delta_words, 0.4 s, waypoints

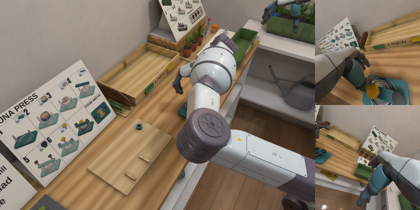R 553 530 1054, 0 100 0, -76 0 66, 119, tips 21 -14 152, 30 130 154, 6 130 155. L 140 732 849, 1 100 -1, 100 -1 2, 37, tips 22 -34 152, 34 -92 155, 9 -91 155. Camera 1756, 0 70 71, 100 0 0

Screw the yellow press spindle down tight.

R right 1 tipaway 0t500500500i500500500m500500500 L right 31 down 1 away 20 tipaway 0 open 9t503510501i500500500m500500500
